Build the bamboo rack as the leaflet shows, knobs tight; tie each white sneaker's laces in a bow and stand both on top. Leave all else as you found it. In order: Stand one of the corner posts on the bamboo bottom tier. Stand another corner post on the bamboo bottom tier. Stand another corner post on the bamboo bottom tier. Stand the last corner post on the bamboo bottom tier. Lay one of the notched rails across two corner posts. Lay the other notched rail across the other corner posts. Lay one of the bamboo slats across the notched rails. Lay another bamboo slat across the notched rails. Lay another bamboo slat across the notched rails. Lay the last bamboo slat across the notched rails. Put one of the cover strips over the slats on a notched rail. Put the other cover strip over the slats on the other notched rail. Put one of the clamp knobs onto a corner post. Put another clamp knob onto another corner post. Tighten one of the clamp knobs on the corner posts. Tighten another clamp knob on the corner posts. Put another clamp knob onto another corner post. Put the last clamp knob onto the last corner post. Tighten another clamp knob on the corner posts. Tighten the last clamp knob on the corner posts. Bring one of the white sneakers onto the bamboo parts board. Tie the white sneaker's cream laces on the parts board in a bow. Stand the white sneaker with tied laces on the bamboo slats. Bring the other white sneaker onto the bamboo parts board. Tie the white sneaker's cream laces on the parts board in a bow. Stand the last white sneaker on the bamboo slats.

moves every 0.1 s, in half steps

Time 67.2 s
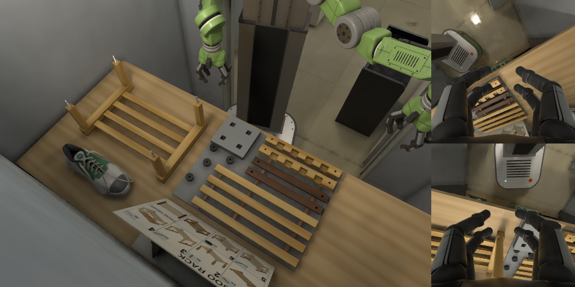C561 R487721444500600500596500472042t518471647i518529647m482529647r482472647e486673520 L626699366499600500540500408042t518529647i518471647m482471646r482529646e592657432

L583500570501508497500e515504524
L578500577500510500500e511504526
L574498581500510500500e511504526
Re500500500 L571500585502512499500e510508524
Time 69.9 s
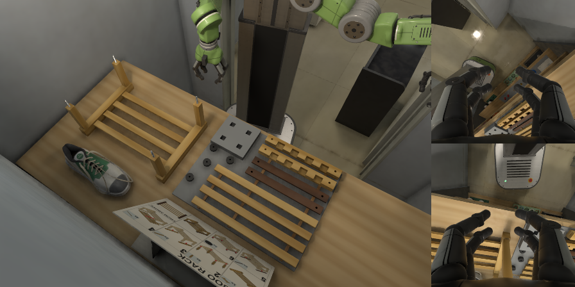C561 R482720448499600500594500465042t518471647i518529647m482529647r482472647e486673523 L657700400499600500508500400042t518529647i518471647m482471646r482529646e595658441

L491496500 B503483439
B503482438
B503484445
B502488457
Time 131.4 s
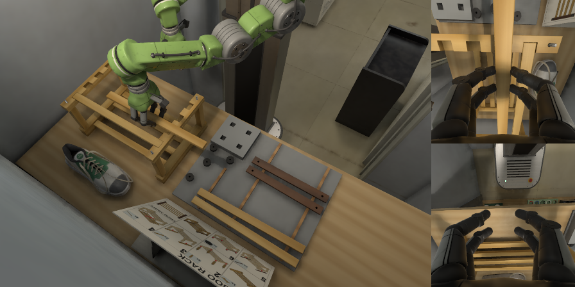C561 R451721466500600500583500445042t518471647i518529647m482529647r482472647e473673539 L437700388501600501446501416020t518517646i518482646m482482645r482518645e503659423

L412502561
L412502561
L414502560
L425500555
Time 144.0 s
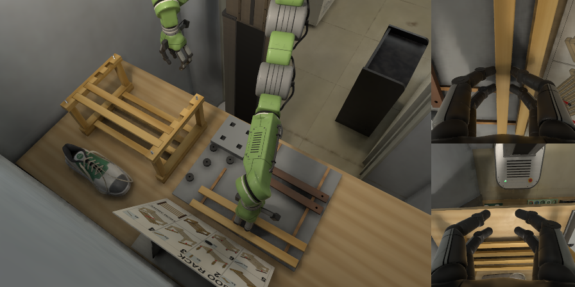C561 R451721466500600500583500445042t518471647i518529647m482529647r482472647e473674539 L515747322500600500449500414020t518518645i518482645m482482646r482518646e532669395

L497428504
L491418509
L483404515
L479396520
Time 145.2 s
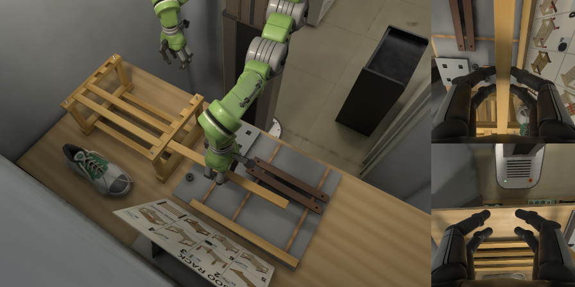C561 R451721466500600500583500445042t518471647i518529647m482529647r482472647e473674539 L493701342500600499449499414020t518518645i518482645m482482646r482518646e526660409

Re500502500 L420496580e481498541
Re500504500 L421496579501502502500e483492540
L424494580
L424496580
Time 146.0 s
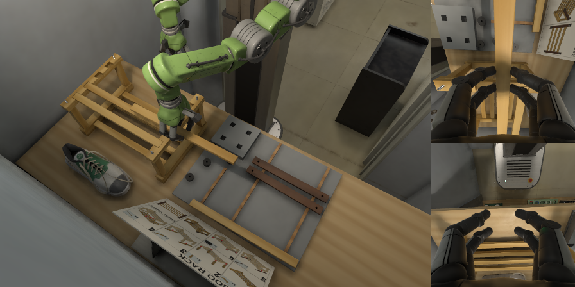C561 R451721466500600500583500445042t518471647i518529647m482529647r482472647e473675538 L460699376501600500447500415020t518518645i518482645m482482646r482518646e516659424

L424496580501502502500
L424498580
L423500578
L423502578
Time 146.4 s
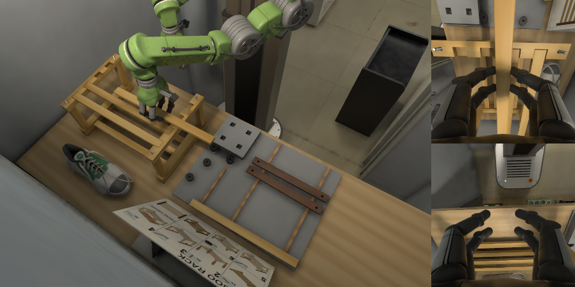C561 R451721466500600500583500445042t518471647i518529647m482529647r482472647e473675538 L444699393501600500447500415020t518518645i518482645m482482646r482518646e508659428

L423502578
L425502577
L425502577
L434500568
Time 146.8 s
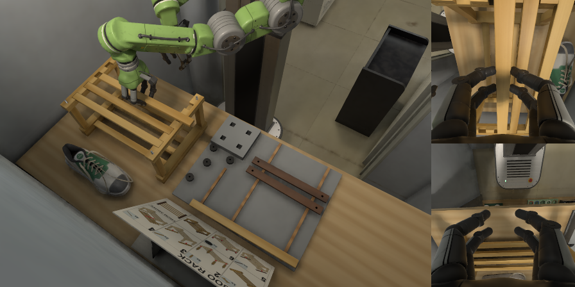C561 R451721466500600500583500445042t518471647i518529647m482529647r482472647e473675538 L427700409501600500447501415020t518518645i518482645m482482646r482518646e497658432

L448500556
L466500535
L488498515
hold
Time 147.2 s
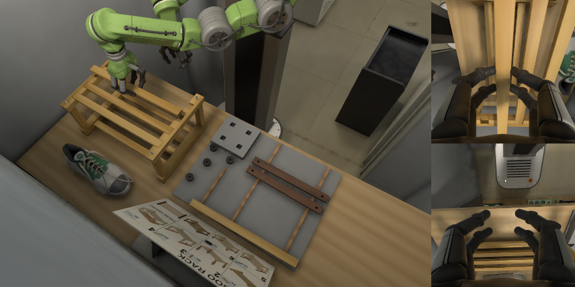C561 R451721467500600500583500445042t518471647i518529647m482529647r482472647e473675538 L419701418501600500447501415020t518518645i518482645m482482646r482518646e491657435

hold
L504498498499500503500
hold
hold
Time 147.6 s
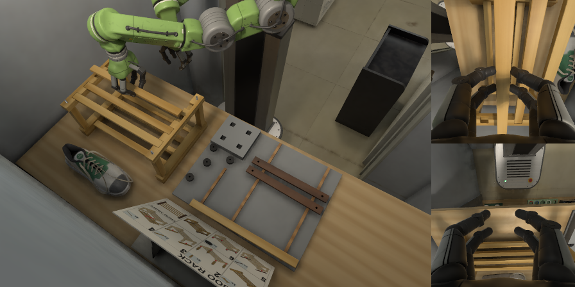C561 R451721466500600500583500445042t518471647i518529647m482529647r482472647e473675538 L419701417500600500447500415020t518518645i518482645m482482646r482518646e492658435

L504506503488502506500
L505512502473502514500
L508514503465500516500
L508512503467500515500
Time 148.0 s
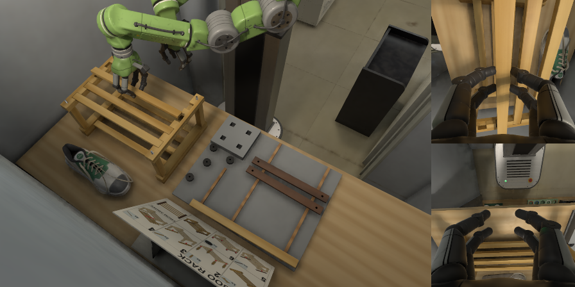C561 R451721466500600500583500445042t518471647i518529647m482529647r482472647e473675538 L419703417492598484447483417020t518518645i518482645m482482646r482518646e497664439

L504512503478500509500
L501512502
L500510500
L502510499
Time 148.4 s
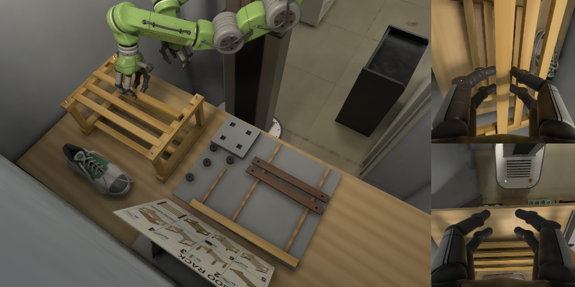C561 R451721467500600500583500445042t518471647i518529647m482529647r482472647e473675538 L420706417488596475448472419020t518518645i518482645m482482646r482518646e500668442

L501504502
L500500504499500498500
L499498507
L497498508500500500500
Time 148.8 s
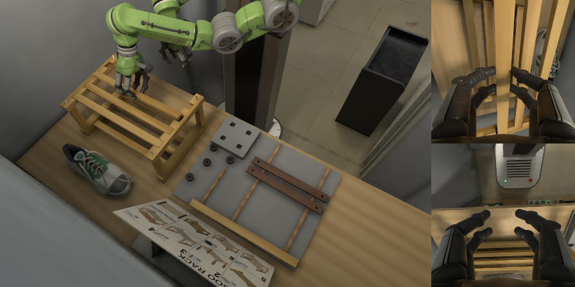C561 R451721466500600500583500445042t518471647i518529647m482529647r482472647e473675538 L419706418489596475448473419020t518518645i518482645m482482646r482518646e499667442

L499502503502500504500
L503506501503500505500
L505506502
L506502503
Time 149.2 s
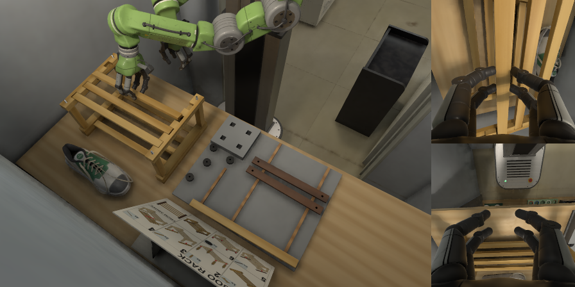C561 R451721466500600500583500445042t518471647i518529647m482529647r482472647e473675538 L419708418487596476448473419020t518518645i518482645m482482646r482518646e501669442

L507500505501502502500
L505498506503502501500
L503502501514500493500
L500506496526498484500
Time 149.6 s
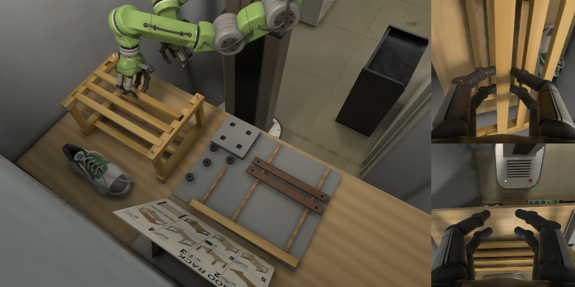C561 R451721467500600500583500445042t518471647i518529647m482529647r482472647e473675538 L419708419488597480447477418020t518518645i518482645m482482646r482518646e500668441

L500510491532500479500
L499510489530500480500
L500504491520500490500
L503502496
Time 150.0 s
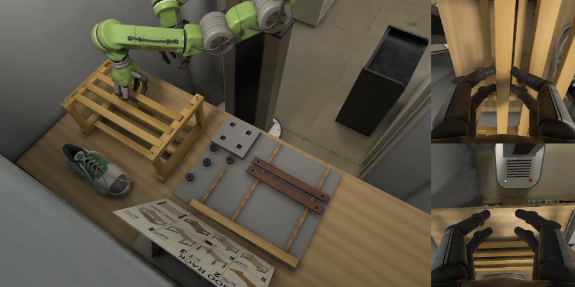C561 R451721466500600500583500445042t518471647i518529647m482529647r482472647e473675538 L419710418501600499446500416020t518518645i518482645m482482646r482518646e492662435

L504498500500500500500
hold
hold
hold
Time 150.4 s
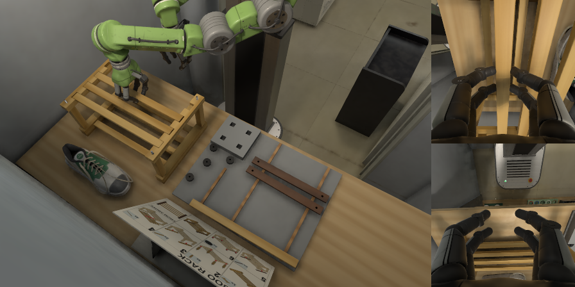C561 R451721467500600500583500445042t518471647i518529647m482529647r482472647e473675538 L419710418501600499446500416020t518518645i518482645m482482646r482518646e492662435

hold
Lt500479491r500471487
L504498500
hold
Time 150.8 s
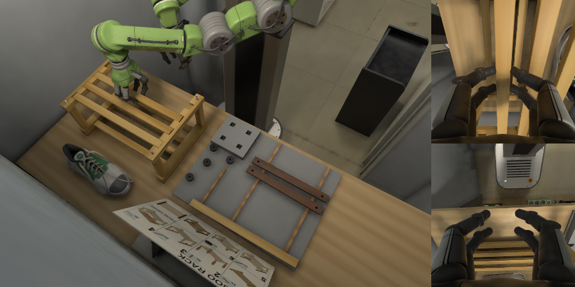C561 R451721466500600500583500445042t518471647i518529647m482529647r482472647e473675538 L419710418501600499446500416020t518518645i518482645m482482646r482518646e492662435

L504500500
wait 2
Lt500489496i500516494m500516494r500484494
Lt500499500i500501500m500501500r500499500
Lt500501500i500499500m500499500r500501500
Lt500501500i500499500m500499500r500501500
Lt500502500i500499500m500499500r500501500
Lt500502500i500498500m500498500r500502500
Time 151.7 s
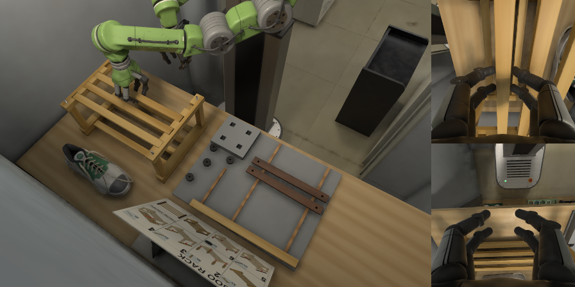C561 R451721466500600500583500445042t518471647i518529647m482529647r482472647e473675538 L419710417501600499446500416025t518520646i518479646m482480646r482520646e492662435

Lt500503500i500497500m500497500r500503500
Lt500501500m500498500r500502500
Lt500502500m500498500r500502500
Li500499500m500498500r500502500
Lt500502500i500499500
hold
L503494501m500499500
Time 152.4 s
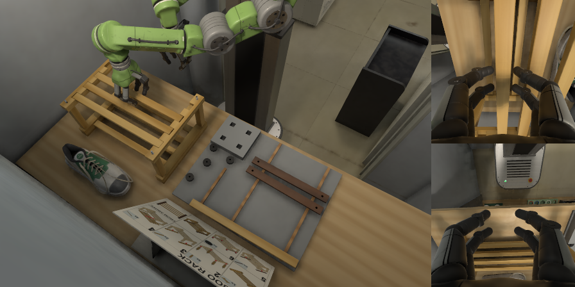C561 R451721466500600500583500445042t518471647i518529647m482529647r482472647e473675538 L419710417501600499446500416032t518524646i518476646m482476646r482524646e492662435

L503486501i500499500
L503476501
L504466500
L513458495
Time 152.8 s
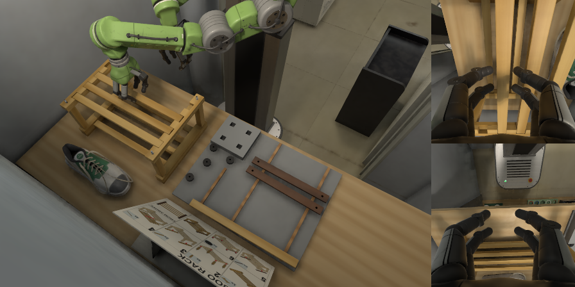C561 R451721466500600500583500445042t518471647i518529647m482529647r482472647e473675538 L419706418501600499446500416033t518525646i518475646m482475646r482525646e492660435

L529454487500496500500
L556464478500494500500
L584482466500492500500
L601496457502490499500
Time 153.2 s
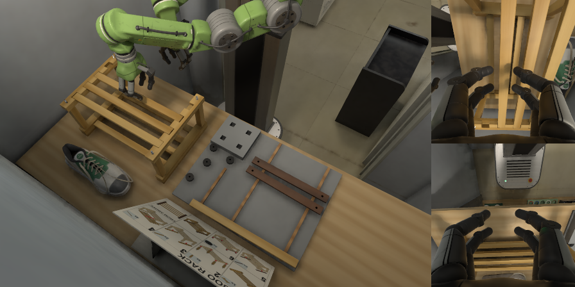C561 R451721467500600500583500445042t518471647i518529647m482529647r482472647e473675538 L429699413500600499449499414033t518525646i518475646m482475646r482525646e500659434

L606500452501488497500
L604502449499488498500
L600502446499488498500
L596502441501490497500
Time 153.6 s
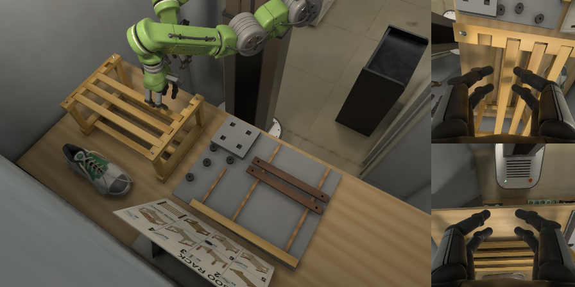C561 R451721466500600500583500445042t518471647i518529647m482529647r482472647e473675538 L450699402500600499457499410033t518525646i518475646m482475646r482525646e516662434

L590500435501490497500
L587500428501488497500
L583502421499488498500
L582502419499488498500
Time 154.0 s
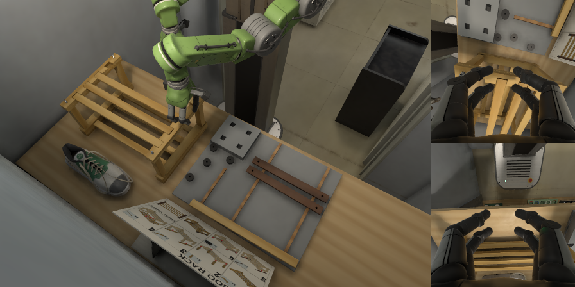C561 R451721466500600500583500445042t518471647i518529647m482529647r482472647e473675538 L468699387500600500464500407033t518525646i518475646m482475646r482525646e525662432

L582500419499490498500
L585500425499490498500
L589500434499490498500
L595500440499492498500
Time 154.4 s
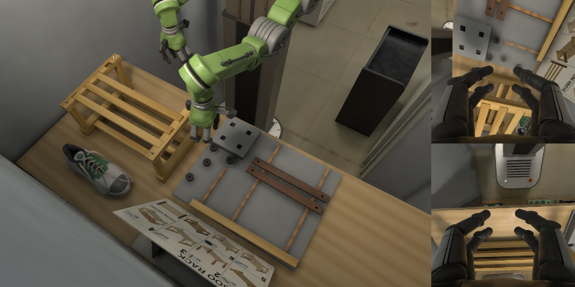C561 R451721466500600500583500445042t518471647i518529647m482529647r482472647e473675538 L485699370500600500471500404033t518525646i518475646m482475646r482525646e530661428

L598500445499492498500
L600500450499490498500
L602500454499490498500
L605500459499492498500
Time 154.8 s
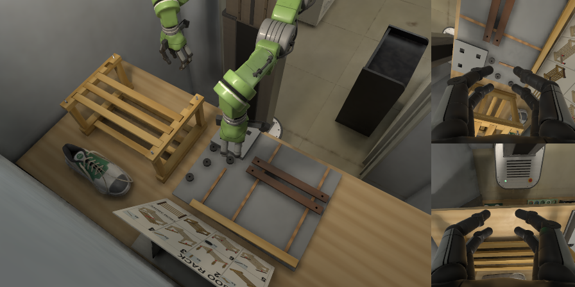C561 R451721466500600500583500445042t518471647i518529647m482529647r482472647e473675538 L506699359500600500478500402033t518525646i518475646m482475646r482525646e535660426

L605500464499492498500
L606500470499492498500
L608498474499490498500
L608500478499490498500
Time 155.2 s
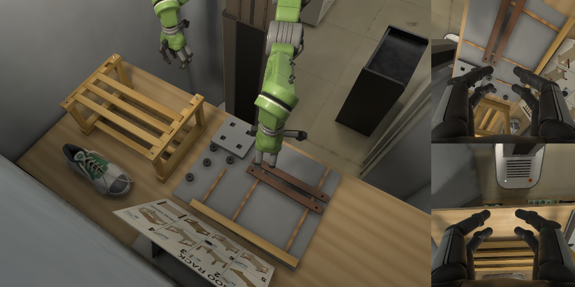C561 R451721466500600500583500445042t518471647i518529647m482529647r482472647e473675538 L529699351500600500484500401033t518525646i518475646m482475646r482525646e540659424

L609500480499490498500
L609498484499490498500
L610498486499490498500
L610498486499490498500
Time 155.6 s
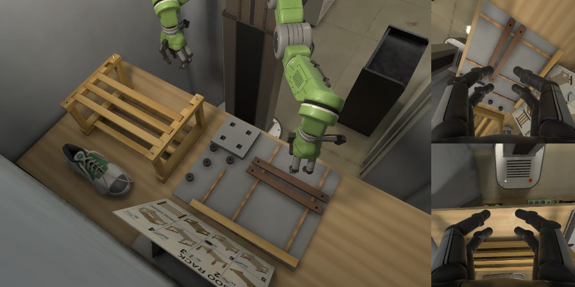C561 R451721466500600500583500445042t518471647i518529647m482529647r482472647e473675538 L549699347500600500490500400033t518525646i518475646m482475646r482525646e546658421

L610500486499490498500
L610500486499488498500
L610498482499488498500
L607498476499488498500
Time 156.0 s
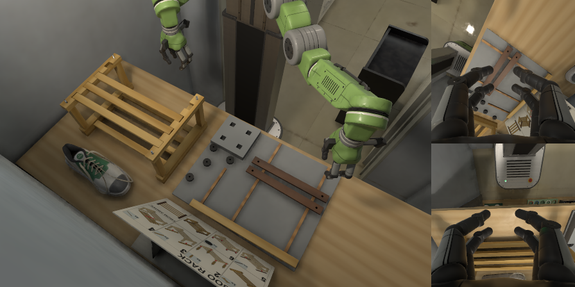C561 R451721466500600500583500445042t518471647i518529647m482529647r482472647e473675538 L575700343499600500500500400033t518525646i518475646m482475646r482525646e554656414

L605498473499488498500
L600498471499490498500
L587498473499490498500
L561498480
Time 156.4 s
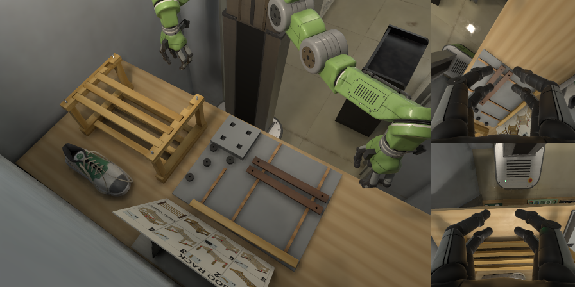C561 R451721466500600500583500445042t518471647i518529647m482529647r482472647e473675538 L596700336499600501507501400033t518525646i518475646m482475646r482525646e564653404

L527498491499496498500
hold
L495496503
hold
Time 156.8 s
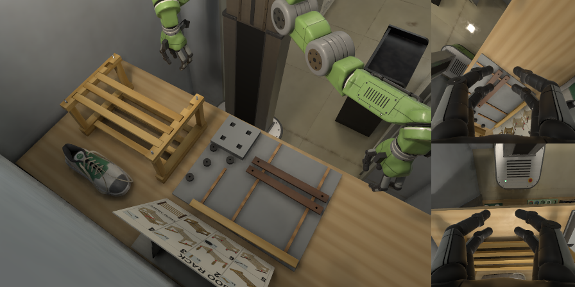C561 R451721466500600500583500445042t518471647i518529647m482529647r482472647e473675538 L600700335500600501509501400033t518525646i518475646m482475646r482525646e566652402

hold
hold
L496500502
hold
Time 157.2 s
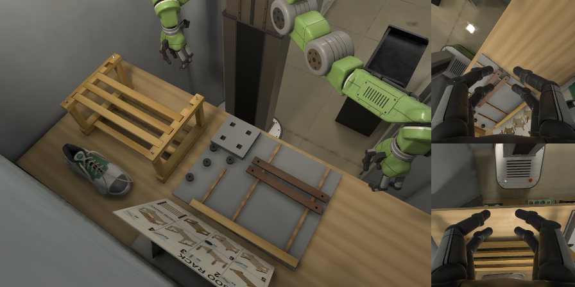C561 R451721466500600500583500445042t518471647i518529647m482529647r482472647e473675538 L599700335500600501509501400033t518525646i518475646m482475646r482525646e566652402

hold
hold
B500500497
B499502488
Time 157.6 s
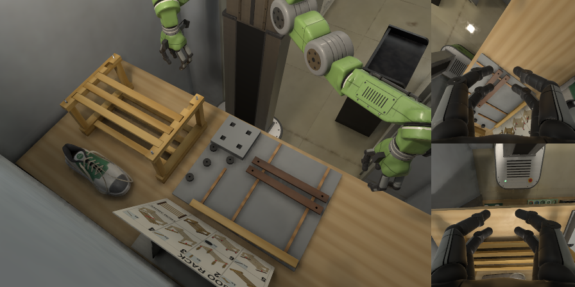C561 R451721466500600500583500445042t518471647i518529647m482529647r482472647e473675538 L599700335500600500509500400033t518525646i518475646m482475646r482525646e565652402

B497504475
B496506461
B495507450
B494509440
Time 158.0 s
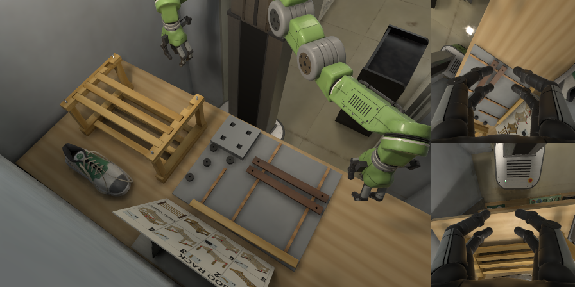C561 R452721473500600500577500436042t518471647i518529647m482529647r482472647e481675542 L585700327500600500498500400033t518525646i518475646m482475646r482525646e559652398

B493510432
B492511426
B492512422
B492512422
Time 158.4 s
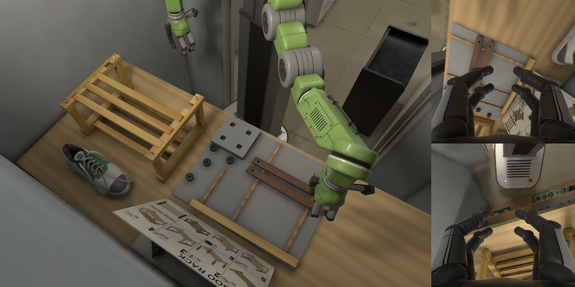C561 R455721487500600500562500421042t518471647i518529647m482529647r482472647e498675548 L554700316500600501477501403033t518525646i518475646m482475646r482525646e544652390

B493512424
B493511428
B493510435
B494509443
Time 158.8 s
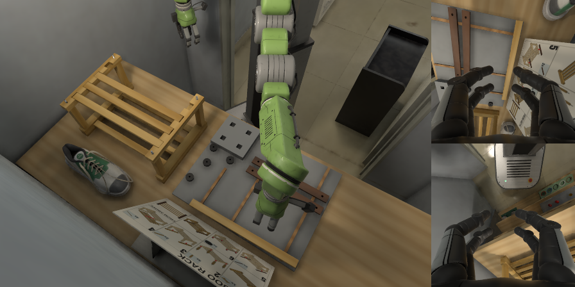C561 R460721497500600500546500411042t518471647i518529647m482529647r482472647e516675550 L525700311500600501459501409033t518525646i518475646m482475646r482525646e527652386

B495507454
B497505466
B498503480
hold
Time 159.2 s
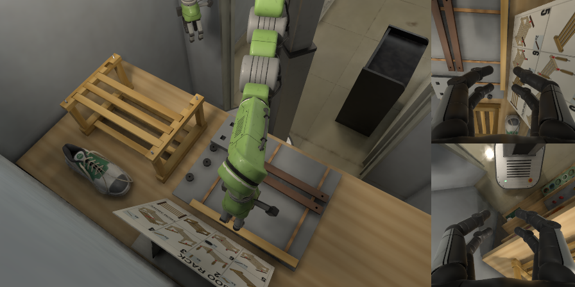C561 R465721504500600500534500406042t518471647i518529647m482529647r482472647e526675549 L506700311500600500448501415033t518525646i518475646m482475646r482525646e519652385

hold
hold
hold
L504520503
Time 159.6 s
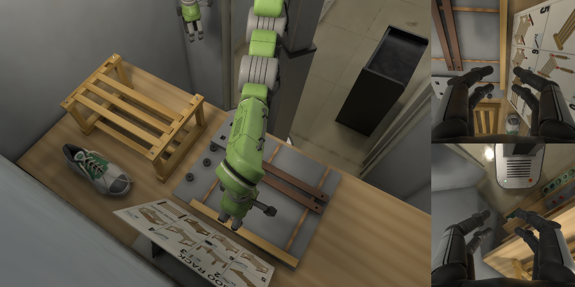C561 R465721504500600500534500406042t518471647i518529647m482529647r482472647e526675549 L505700311500600500448501415033t518525646i518475646m482475646r482525646e519652385

L505546502
L505572502
L504588500
L505598502
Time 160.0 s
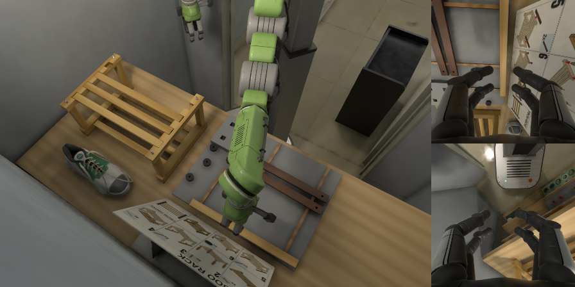C561 R465721504500600500534500406042t518471647i518529647m482529647r482472647e525675549 L506714311500600501448501415034t518525646i518475646m482475646r482525646e519659385

L505594502498498501500
L505578502
L505558502
L504532503
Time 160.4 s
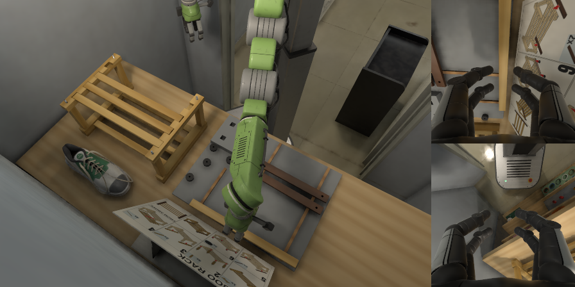C561 R465721504500600500534500406042t518471647i518529647m482529647r482472647e526675549 L507731310500600501449501414034t518525646i518475646m482475646r482525646e520665386

hold
hold
hold
hold
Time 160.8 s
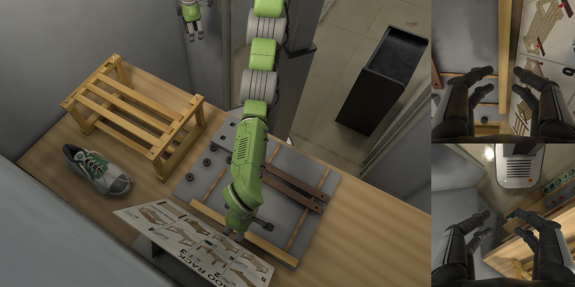C561 R465721504500600500534500406042t518471647i518529647m482529647r482472647e526675549 L508732310500600500449500414034t518525646i518475646m482475646r482525646e520666386

L501522502
L501546502
L501560502497502499500
L501560502
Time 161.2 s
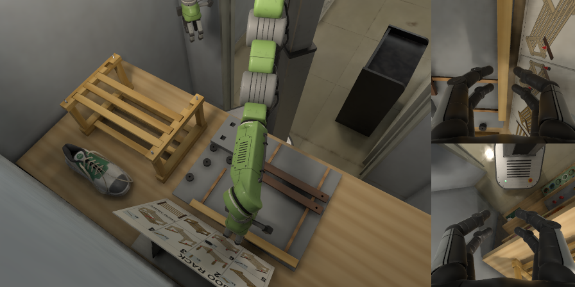C561 R465721504500600500534500406042t518471647i518529647m482529647r482472647e525675549 L508740310500600500448500414034t518525646i518475646m482475646r482525646e520668386

L499554503
L499542503
L499522503
L502508504
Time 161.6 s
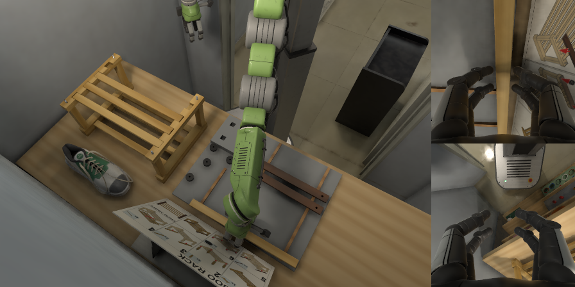C561 R465721504500600500534500406042t518471647i518529647m482529647r482472647e526675549 L507750310500600500448500415034t518525646i518475646m482475646r482525646e520670385

hold
hold
hold
hold
Lt500496500i500504500m500504500r500496500
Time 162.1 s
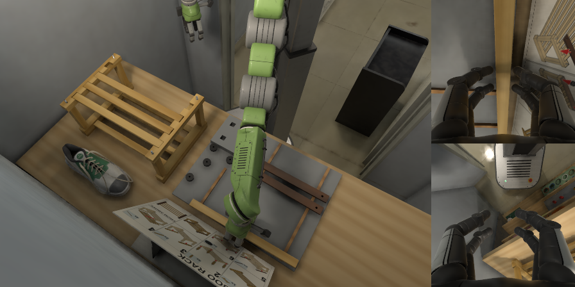C561 R465721504500600500534500406042t518471647i518529647m482529647r482472647e525675549 L508750310500600499448500415033t518524646i518475646m482475646r482525646e520670385

hold
Lt500496500m500504500r500496500
Lt500496500i500504500m500504500r500496500
Lm500504500r500496500
Lt500501500i500504500
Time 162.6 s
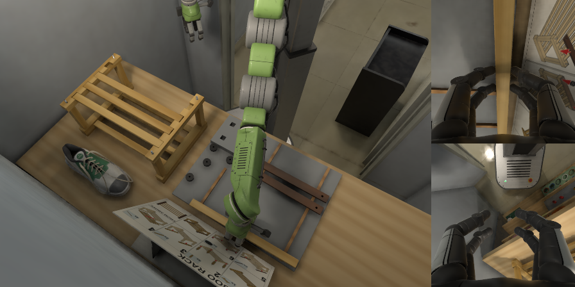C561 R465721504500600500534500406042t518471647i518529647m482529647r482472647e525675549 L508750310500600499448500415024t518520646i518480646m482480647r482520647e520670385

Lt500493498i500510497m500511497r500489497
L499498503t500484494i500522491m500522491r500478491
Lt500477490i500530485m500531485r500468484
Lt500480491i500528486m500529486r500470485
L501484502t500482492i500526488m500527487r500473487
L501464502t500483493i500525489m500525488r500475488
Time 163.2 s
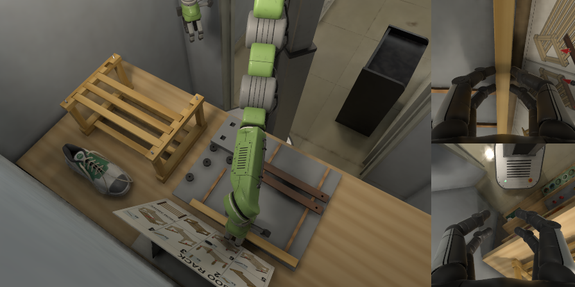C561 R465721504500600500534500406042t518471647i518529647m482529647r482472647e526675549 L508750310500600499448500415020t518517646i518482646m482482646r482518646e520670385

L499444503t500484493i500524489
L498430505m500524489r500476489
L495416512i500523490
L488404520
